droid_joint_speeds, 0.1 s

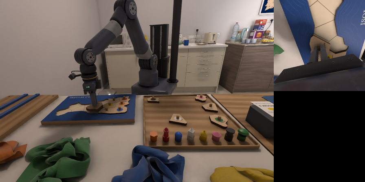R joints 9 39 81 0 60 44, 537 -76 860, 0 1 -100, -80 -60 0, 11. Torso joints 421. Base. Camera 944 394 1170, -80 -45 -40, -47 88 -4

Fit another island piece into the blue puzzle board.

[-0.01, 0.03, 0.03, 0.00, -0.06, 0.01, 1.00, 0.000, 0.000, 0.000, 0.00]
